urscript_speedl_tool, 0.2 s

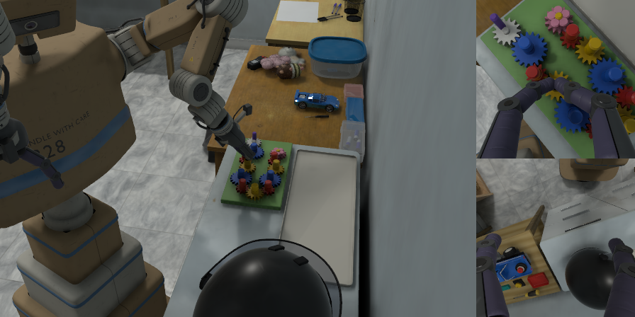R -328 499 545, 0 100 0, 56 0 83, 126, tips 0 -74 146, 0 74 147. L 21 791 1067, 40 85 34, 64 0 -77, 0, tips 0 6 145, 0 -7 146. Base. Camera 856, 0 60 80, 100 0 0

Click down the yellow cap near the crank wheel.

speedl(in_tool([0.000, 0.000, 0.000, 0.00, 0.00, 0.00]), a=5) # right
rq_move(0) # right
set_thumb([0.000, 0.000, 0.000]) # right
set_index([0.000, 0.000, 0.000]) # right
speedl(in_tool([-0.003, 0.000, 0.001, 0.00, 0.00, 0.00]), a=5) # left
rq_move(255) # left
set_thumb([0.000, 0.000, 0.000]) # left
set_index([0.000, 0.000, 0.000]) # left
set_base([0.000, 0.000, 0.00])
